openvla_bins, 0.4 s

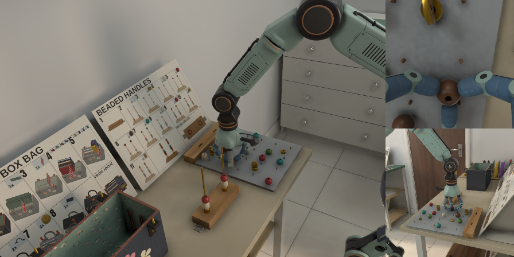R 128 116 1219, 11 82 56, -89 33 -31, 21, tips 0 -20 132, 16 9 132, -16 9 132. Base. Camera 1610, -10 -82 -56

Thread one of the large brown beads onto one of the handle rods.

124 105 109 128 128 128 32 128 128 128 128 128 128 127 128 128 128 128 128
